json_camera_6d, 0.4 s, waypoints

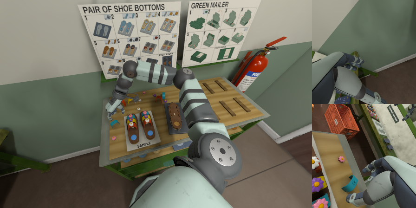R -210 62 562, -2 65 76, -76 49 -43, 37, tips 12 5 105, 13 73 105, 5 36 63, -8 34 56. L -529 238 252, 0 65 76, 66 57 -49, 81, tips 13 10 103, 18 -89 104, 3 -89 105, -11 -90 102. Base. Head -41 49. Camera 1453, 0 -65 -76
{"right": {"position": [-0.210, 0.062, 0.562], "rotation": [0.653, 0.587, -0.478, -0.757, 0.489, -0.434], "gripper": 0.037, "thumb": [0.012, 0.005, 0.105], "index": [0.013, 0.073, 0.105], "middle": [0.005, 0.036, 0.063], "ring": [-0.008, 0.034, 0.056]}, "left": {"position": [-0.529, 0.238, 0.252], "rotation": [0.752, -0.499, 0.431, 0.659, 0.570, -0.490], "gripper": 0.081, "thumb": [0.013, 0.010, 0.103], "index": [0.018, -0.089, 0.104], "middle": [0.003, -0.089, 0.105], "ring": [-0.011, -0.090, 0.102]}, "base": [0.000, 0.000, 0.000], "head": [-0.719, 0.859]}

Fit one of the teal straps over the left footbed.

{"right": {"position": [-0.247, 0.092, 0.586], "rotation": [0.682, 0.559, -0.471, -0.731, 0.512, -0.451], "gripper": 0.037, "thumb": [0.012, 0.006, 0.105], "index": [0.012, 0.073, 0.105], "middle": [0.005, 0.036, 0.062], "ring": [-0.009, 0.034, 0.055]}, "left": {"position": [-0.530, 0.239, 0.252], "rotation": [0.752, -0.499, 0.430, 0.659, 0.571, -0.490], "gripper": 0.081, "thumb": [0.013, 0.010, 0.103], "index": [0.018, -0.089, 0.104], "middle": [0.003, -0.089, 0.105], "ring": [-0.011, -0.090, 0.102]}, "base": [0.000, 0.000, 0.000], "head": [-0.719, 0.859]}
